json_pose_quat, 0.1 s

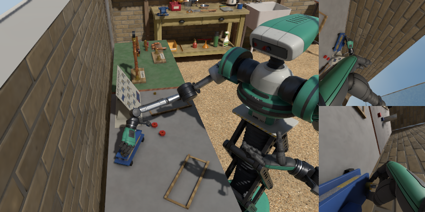R 650 -363 83, 55 -19 -82, 34 94 1, 13, tips 15 27 124, 15 65 125, 7 45 62, -10 43 56, -22 42 51. L 394 210 448, 8 -64 77, -62 57 54, 96, tips 15 12 123, 21 -106 124, 4 -106 125, -13 -107 122, -28 -104 102. Base. Camera 1022 481 1028, -48 -66 -58, -80 60 -2
{"right": {"position": [0.650, -0.363, 0.083], "rotation": [0.300, 0.167, 0.938, -0.046], "gripper": 0.013, "thumb": [0.015, 0.027, 0.124], "index": [0.015, 0.065, 0.125], "middle": [0.007, 0.045, 0.062], "ring": [-0.010, 0.043, 0.056], "little": [-0.022, 0.042, 0.051]}, "left": {"position": [0.394, 0.210, 0.448], "rotation": [0.883, 0.333, -0.074, 0.322], "gripper": 0.096, "thumb": [0.015, 0.012, 0.123], "index": [0.021, -0.106, 0.124], "middle": [0.004, -0.106, 0.125], "ring": [-0.013, -0.107, 0.122], "little": [-0.028, -0.104, 0.102]}, "base": [0.000, 0.000, 0.000]}

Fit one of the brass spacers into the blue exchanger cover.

{"right": {"position": [0.650, -0.363, 0.082], "gripper": 0.020, "thumb": [0.015, 0.023, 0.124], "index": [0.015, 0.070, 0.125], "middle": [0.007, 0.044, 0.069], "ring": [-0.010, 0.041, 0.061], "little": [-0.021, 0.040, 0.055]}}
